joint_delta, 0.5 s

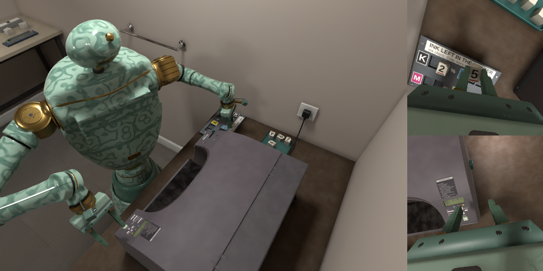R joints 68 58 -61 133 -153 98 19, 460 -195 270, 49 19 -85, 36 -93 0, 60. L joints -45 27 49 126 80 -101 50, 172 522 84, 16 10 -98, 55 -83 1, 25. Torso joints 326. Base. Camera 877 -134 1041, -56 38 -74, 58 81 -2

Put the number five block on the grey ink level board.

L475406483500452567276475 B500500500
